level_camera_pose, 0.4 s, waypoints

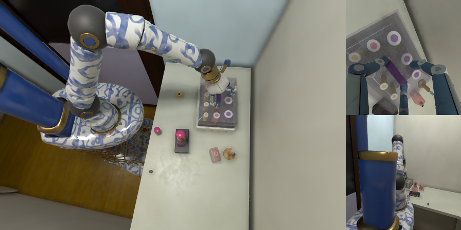R 148 688 348, 39 92 -4, 37 -19 -91, 60, tips 0 -44 147, 22 12 144, -38 24 147. Base. Camera 831, -10 93 36, 99 10 0
R537672337539592496537481409060t500500500i500500500m500500500 B500500500

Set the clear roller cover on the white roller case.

R537673337539592496537481409066t500497500i503502500m497501500
